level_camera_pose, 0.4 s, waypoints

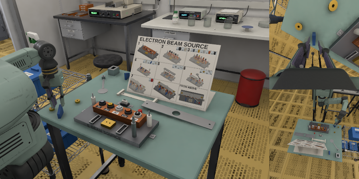R -370 524 852, 0 100 0, 100 0 2, 27. Base. Camera 595, -2 49 87, 100 5 0
R407631463500600500600500502027 B500500500

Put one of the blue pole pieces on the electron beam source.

R407641463500600500600500500027
